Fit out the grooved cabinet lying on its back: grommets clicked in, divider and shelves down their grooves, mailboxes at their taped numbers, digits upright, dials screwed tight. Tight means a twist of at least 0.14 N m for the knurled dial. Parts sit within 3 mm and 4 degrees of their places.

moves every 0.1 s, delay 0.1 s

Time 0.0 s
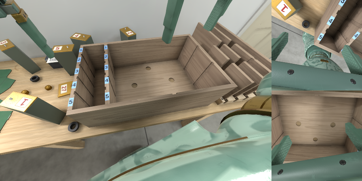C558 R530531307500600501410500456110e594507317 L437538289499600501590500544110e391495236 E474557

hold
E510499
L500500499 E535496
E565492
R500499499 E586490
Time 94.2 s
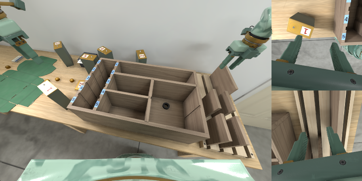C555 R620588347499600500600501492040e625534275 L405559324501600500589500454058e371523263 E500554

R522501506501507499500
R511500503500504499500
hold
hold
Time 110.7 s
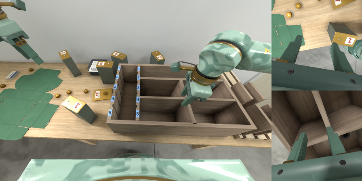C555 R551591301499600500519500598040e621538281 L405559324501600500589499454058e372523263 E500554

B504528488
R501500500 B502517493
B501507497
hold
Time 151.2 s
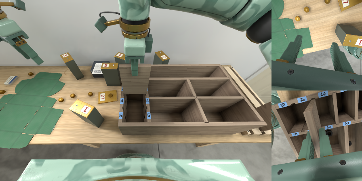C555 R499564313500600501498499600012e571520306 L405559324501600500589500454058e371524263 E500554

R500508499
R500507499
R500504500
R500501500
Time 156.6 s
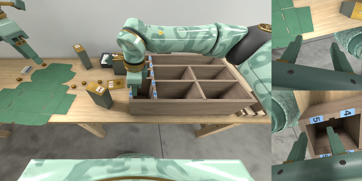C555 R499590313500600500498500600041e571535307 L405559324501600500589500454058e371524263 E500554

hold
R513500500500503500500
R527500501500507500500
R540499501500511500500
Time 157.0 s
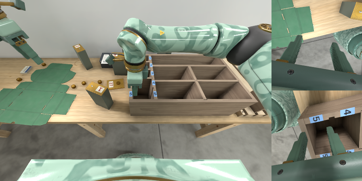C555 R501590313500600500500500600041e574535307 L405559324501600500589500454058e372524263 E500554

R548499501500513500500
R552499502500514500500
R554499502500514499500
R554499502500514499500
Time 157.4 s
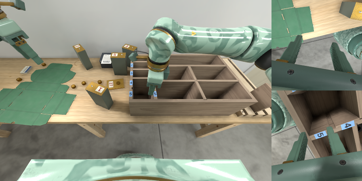C555 R523589314499600500520500598041e597536299 L405559324501600500589500454058e371524263 E500554

R555499502500515499500
R555499502500515499500
R554500502500514499500
R554500502500514499500
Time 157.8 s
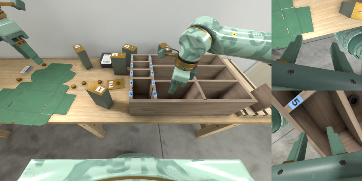C555 R544589315500600500538500592041e612535290 L405559324501600500589500454058e371524263 E500554

R553499501499514500500
R554499501499515500500
R554499502500515499500
R554499502500514499500
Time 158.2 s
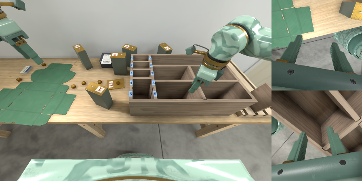C555 R567589315499600500557501582041e626536273 L405559324501600500589500454058e371524263 E500554

R553499502500514499500
R553499502500514499500
R554499502500514499500
R553499503500514500500
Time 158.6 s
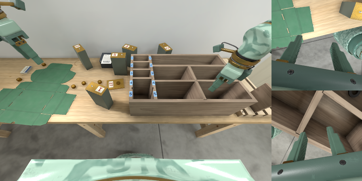C555 R593589316500600500575500566041e635536256 L405559324501600500589500454058e371524263 E500554

R554499503500515500500
R554499502500515499500
R553499502500514499500
R553499502501514499500
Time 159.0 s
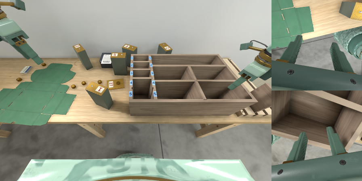C555 R614589317499600499587501550041e637537249 L405559324501600500589500454058e371524263 E500554

R554499503501514499500
R553499503500514500500
R553499503500514500500
R553500503500514499500
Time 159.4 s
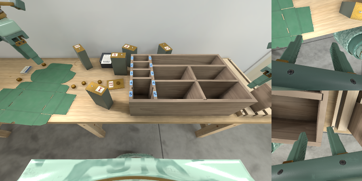C555 R640588318499600500596501528041e638537246 L405559324501600500589500454058e371524263 E500554

R552500503500514499500
R548499503501513499500
R542499503501512499500
R531499503500509499500
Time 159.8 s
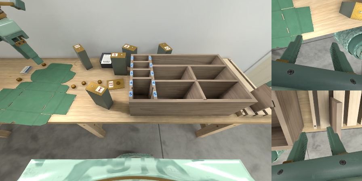C555 R659588319499600500599501510041e637537250 L405559324501600500589500454058e371524263 E500554

R521499503500505499500
R510499502500502499500
hold
R500500500
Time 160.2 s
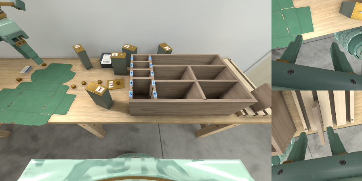C555 R669588319500600500600500501041e635537256 L405559324501600500589500454058e371524263 E500554

hold
R500501499
R502508495
R503515492
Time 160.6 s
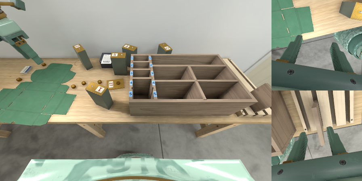C555 R670590319500600500600500501041e635537255 L405559324501600500589500454058e371524263 E500554

R503518493
R501518496
R500517499
R500516500
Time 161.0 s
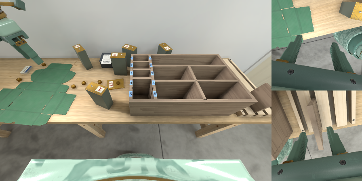C555 R670597317500600500600500501041e636539253 L405559324501600500589500454058e371524263 E500554

R500517500
R500517499
R500516499
R500514500
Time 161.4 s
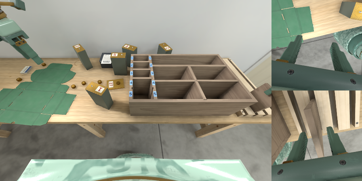C555 R671604317500600499600500502041e636541254 L405559324501600500589500454058e371524263 E500554

R500508500
hold
hold
hold
R499499500500500500460
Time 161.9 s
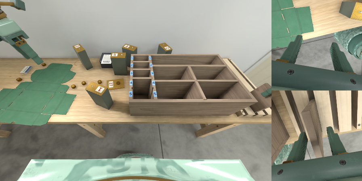C555 R671607317500600500600500502041e635542254 L405559324501600500589500454058e371524263 E500554

hold
hold
hold
R500493499
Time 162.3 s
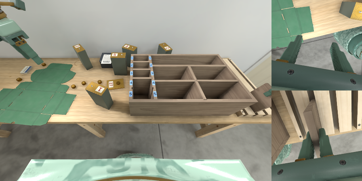C555 R671607317500600500600500502011e635542254 L405559324501600500589500454058e371524263 E500554

R500481499
R500470500
R500465500
R500459499
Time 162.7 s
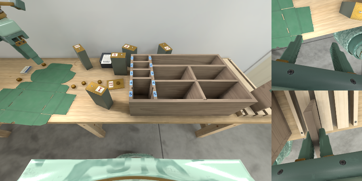C555 R670598317500600500600500502012e636540254 L405559324500600500589500454058e371524263 E500554

R500452499
R498446499
R494445500e498480503
R486448500
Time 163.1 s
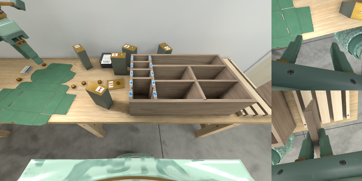C555 R670577317500600500600500501012e636535254 L405559324500600500589500454058e371524263 E500554

R476452500
R466461500500495500500
R458472500500486500500
R452483500500481500500e501493491
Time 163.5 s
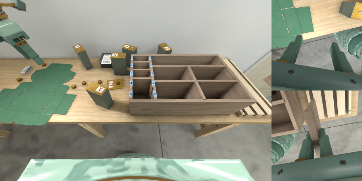C555 R659559317501600500600499506012e635528253 L405560324501600500589500454058e371524264 E500554

R448492500499480500500e501496493
R445498499499481501500e501500495
R444502500499483501500e500501499
R443502500500484501500
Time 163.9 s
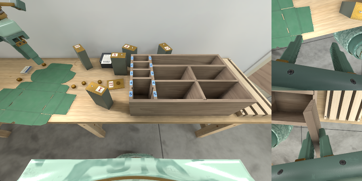C555 R636556317501600500594499534012e636527250 L405559324500600500589500454058e371524263 E500554

R443503500500484501500
R444503500500484501500
R443503500499484500500
R443503500499484500500
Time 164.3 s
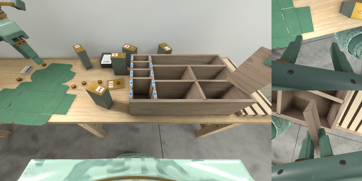C555 R613557318501600500584499555012e635526252 L405559324500600500589500454058e371524263 E500554

R443503500500484501500
R443503500500484501500
R443503500500484501500
R443503500499484501500
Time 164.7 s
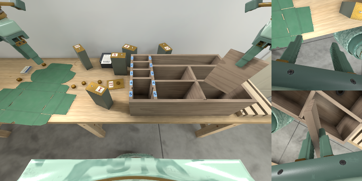C555 R589558318501600500569499572012e631524262 L405559324500600500589500454058e371524263 E500554

R443503500499484501500
R444503501500484501500
R444503500500484501500e473493533
R443503500500484501500
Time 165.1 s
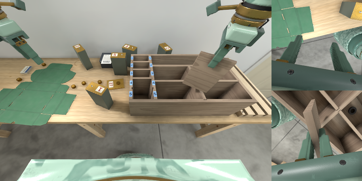C555 R562559319501600500548500588012e620521279 L405559324500600500589500454058e371524263 E500554

R443503500500484501500
R443503500500484501500
R443502500500484501500
R442503500500484501500
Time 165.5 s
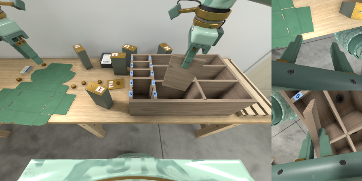C555 R541560319501600500529499596012e609519289 L405559324500600500589500454058e371524263 E500554

R442503500500484501500
R447503500500486501500
R454502499500488501500
R466502499500490501500
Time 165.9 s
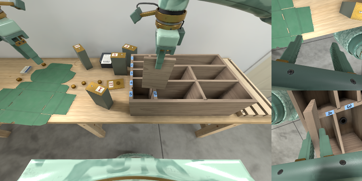C555 R519561320501600500508500600012e590517300 L405559324500600500589500454058e371524263 E500554

R477501499500493501500
R487501500
R495500499500499500500
R499500499
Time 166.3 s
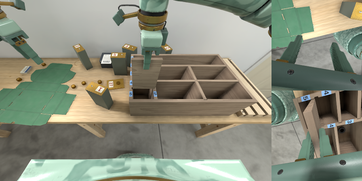C555 R510562320500600501499499600012e580517303 L405559324501600500589500454058e371524263 E500554

hold
hold
R499503503
R498507507
R499509506
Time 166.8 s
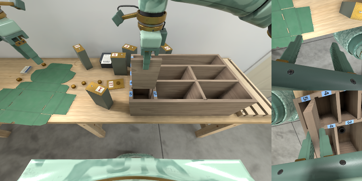C555 R510563320500600501499499600012e579517303 L405559324501600500589500454058e371524263 E500554

R499509503
R500509501
R500508500
R500505500
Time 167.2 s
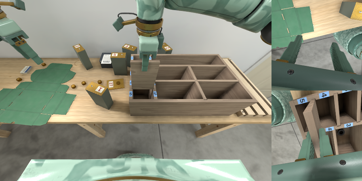C555 R509567322500600501499499600012e579520304 L405559324501600500589500454058e371524263 E500554

hold
hold
hold
R500514499
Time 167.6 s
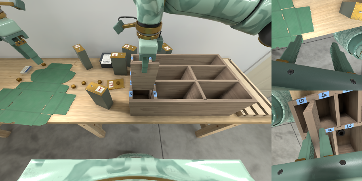C555 R509568322500600500499500600012e579520304 L405559324501600500589500454058e371524263 E500554

R500530499e502523504
R501539500
R501541500
R500543500
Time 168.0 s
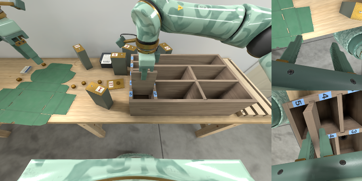C555 R509581322500600500499500600012e579528305 L405559324501600500589500454058e371524263 E500554

R500542500
R500538500
R500534500
R500525500
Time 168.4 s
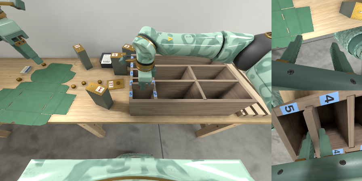C555 R509599322500600500499500600012e579539306 L405559324501600500589500454058e371524263 E500554

R500517500
R500512500
R500510500
hold
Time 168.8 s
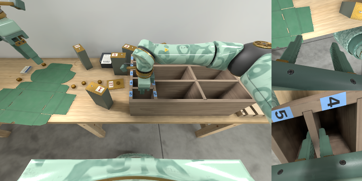C555 R509607322500600501498499600012e579544306 L405559324501600500589500454058e371524264 E500554

R500504500500501500500
hold
hold
R500504500500501500529
hold
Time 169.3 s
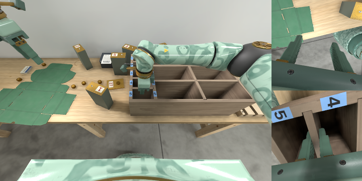C555 R509607322500600501499499600017e579544306 L405559324501600500589500454058e371524264 E500554

R500501500
hold
R501497499
R500489500
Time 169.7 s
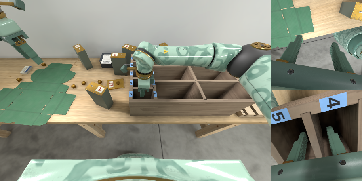C555 R509608322500600501499499600041e579545306 L405559324501600500589500454058e371524263 E500554

R500479500
R500471499500499500500
R500467499
R500469499
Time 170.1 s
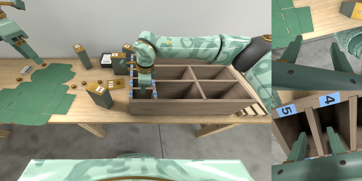C555 R509596322500600501499499600041e580538306 L405559324501600500589500454058e371524263 E500554

R501475499499500500500
R500484499
hold
hold
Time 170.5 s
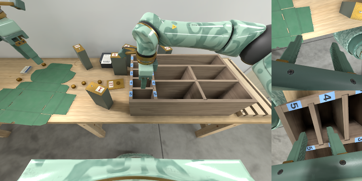C555 R509589322500600500499500600041e580534306 L405559324501600500589500454058e371524263 E500554

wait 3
B502500502
B505499505
B509499508
B513499511
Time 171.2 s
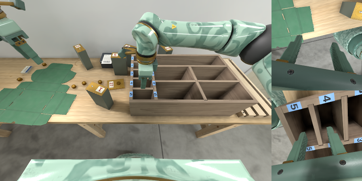C555 R509589322500600500499500600041e579534307 L405559324501600500589500454058e371524264 E500554

B517499515
B519498518
B522498519
B523498520
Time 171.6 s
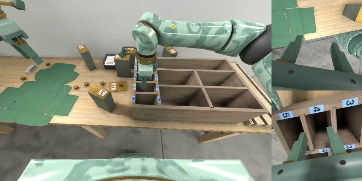C555 R509589322500600500499500600041e580533306 L405559324501600500589500454058e371524263 E500554

B525498522
B525498523
B525498522
B524498522
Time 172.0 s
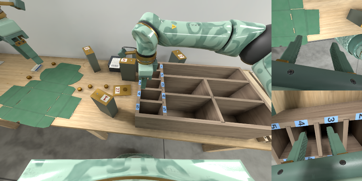C555 R509589322500600500499500600041e579533308 L405559324501600500589500454058e371524264 E500554

B523498521
B520498518
B518498516
B515499514
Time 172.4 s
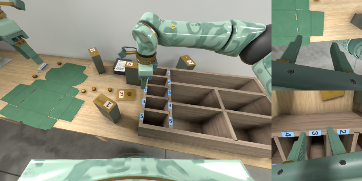C555 R509590322500600500499500600041e579533307 L405559324501600500589500454058e371524263 E500554

B512499511
B509499507
B505499504
hold
